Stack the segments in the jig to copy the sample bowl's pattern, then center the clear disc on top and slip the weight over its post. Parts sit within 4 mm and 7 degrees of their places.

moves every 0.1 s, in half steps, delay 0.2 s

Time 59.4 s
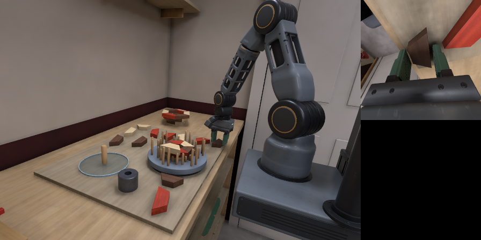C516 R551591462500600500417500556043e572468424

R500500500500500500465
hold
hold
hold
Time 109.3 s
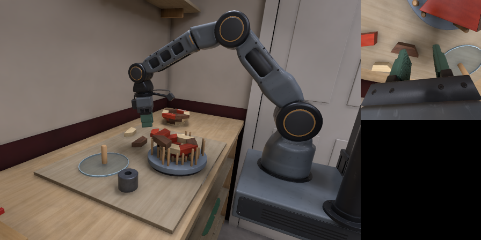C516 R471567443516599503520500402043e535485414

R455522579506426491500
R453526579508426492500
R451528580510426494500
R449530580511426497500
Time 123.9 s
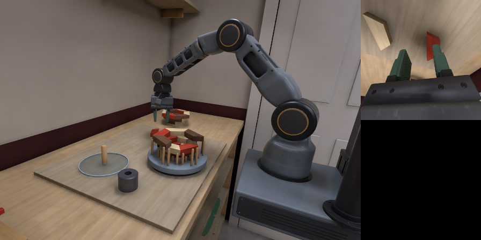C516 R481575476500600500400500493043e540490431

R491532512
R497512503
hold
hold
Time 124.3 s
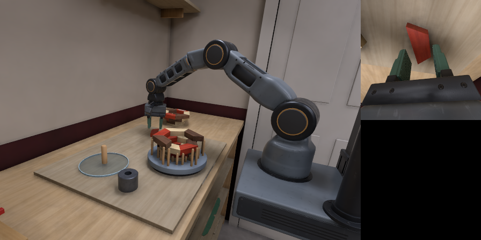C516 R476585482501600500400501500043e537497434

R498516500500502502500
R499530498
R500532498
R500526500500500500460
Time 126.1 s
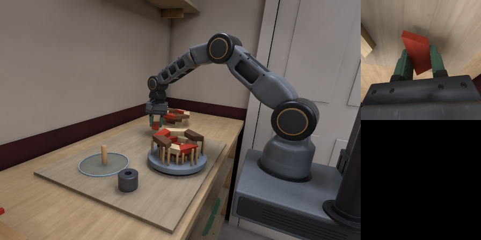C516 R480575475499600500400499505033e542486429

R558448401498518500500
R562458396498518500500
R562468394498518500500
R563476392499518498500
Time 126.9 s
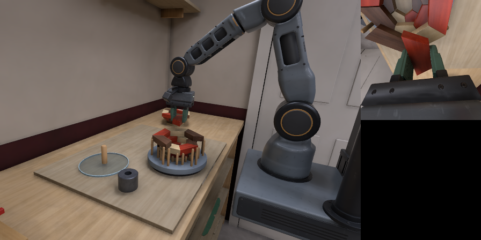C516 R507559431499600500405499530033e572462400

R550518418498514500500
R535524443498510500500
R516518471498506500500
R504506491
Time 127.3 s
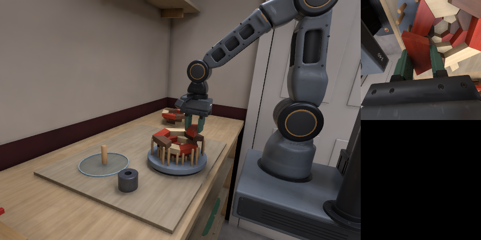C516 R518562413499600500409500540033e583460394

hold
hold
R498508500
R498516500502498499500
R498520500
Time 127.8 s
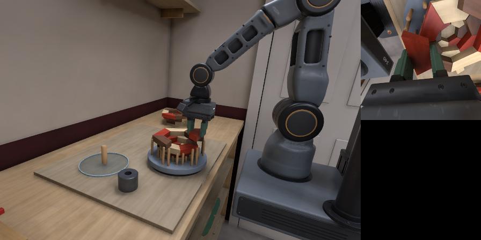C516 R518563411499600499409500541033e583460394

R500520500500500500500
R500518502
R499514504
R499516504
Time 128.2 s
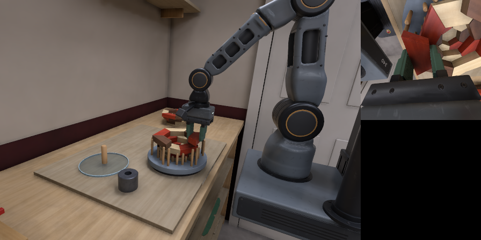C516 R518567411500600500409500541033e579460395

R500516502500500500510
R500510500
hold
hold
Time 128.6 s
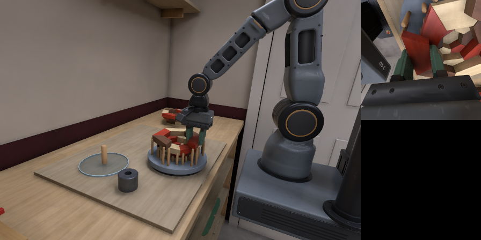C516 R518571412500600500409500541033e577460396

hold
hold
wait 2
R499472504
R498448516500498500500
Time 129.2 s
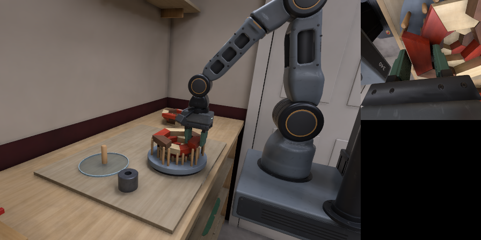C516 R518571412500600500409500541043e577460396

R493456552500490500500
R484480587500484500500
R480496604500482500500
R483502607500480500500
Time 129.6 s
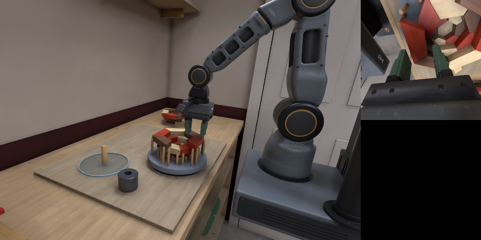C516 R517563420500600500407500536043e579460397

R485510608502480500500
R483518607502480500500
R481528605502480500500
R482538601502482500500
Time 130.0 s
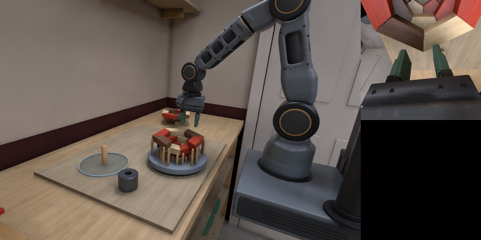C516 R513564443500600500403500522043e569463407

R485554591502484500500
R486568579500486500500
R491570551500490500500
R495562526
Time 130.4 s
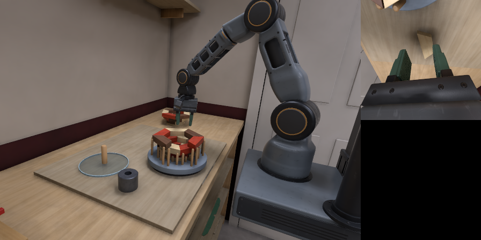C516 R509574464500600499400500509043e558471421

R499538510502498500500
hold
hold
R499500498
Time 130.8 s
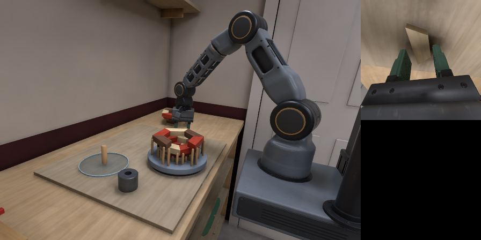C516 R508584469500600499400500506043e554476426

R499504498
R500516500
R500528500
R500532500
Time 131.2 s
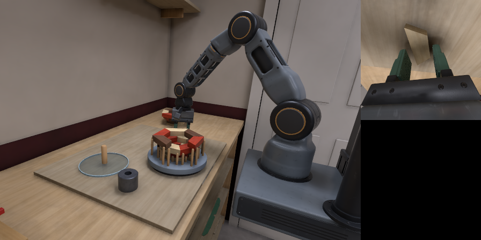C516 R508585469500600500400500506043e554477427

R500526500500500500460
R500516500500500500460
R500508500500500500460
R500504500500500500460
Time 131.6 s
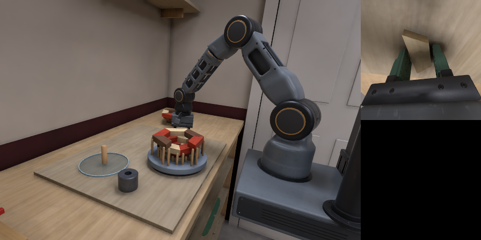C516 R508591469500600500400500506043e551479429

hold
hold
hold
hold
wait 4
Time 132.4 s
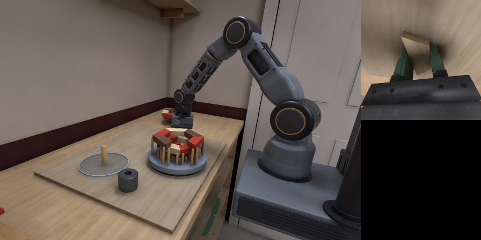C516 R508592469500600500400500506033e551479429

R500474498500502500500
R501444494500504500500
R501416482500510500500
R498402467500520500500
R497404446500532500500
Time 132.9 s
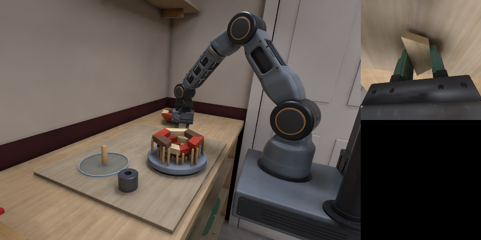C516 R508581467500600500400500510033e556474424

R497416425500544500500
R494432410498554500500
R495448400498562500500
R495464391498566500500
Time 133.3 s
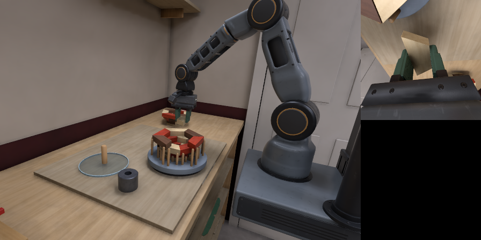C516 R508562452499600500409499541033e566465410

R494476385498568500500
R494490385498570500500
R494500385498570500500
R494512387498570500500
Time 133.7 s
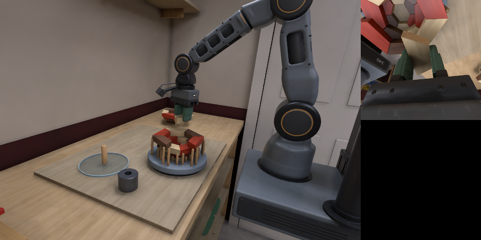C516 R507556427500600501440499580033e574461399

R494522393498566500500
R495530416498552501500
R497532446498534501500
R498522475498516500500
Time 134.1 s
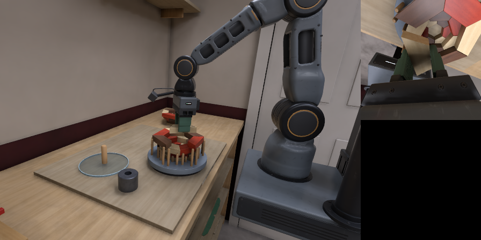C516 R506560405500600500483500599033e575461395

R498508491
hold
hold
R498510501502500500500
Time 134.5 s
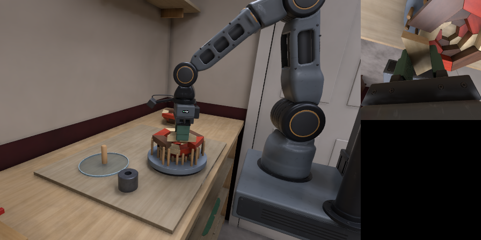C516 R506563402500600500490500600033e574461394

R498520501
R498522500
R500520500
R500518502
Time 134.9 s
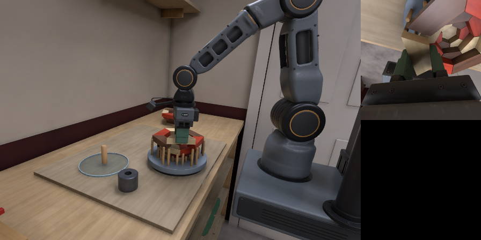C516 R505566402500600500490500600033e571461394

R500516506
R500516506
R500516502
R500510500
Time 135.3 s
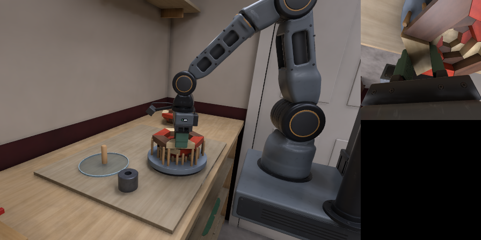C516 R505570403500600500490500600033e568462395

hold
hold
R500502500500500498510
hold
hold
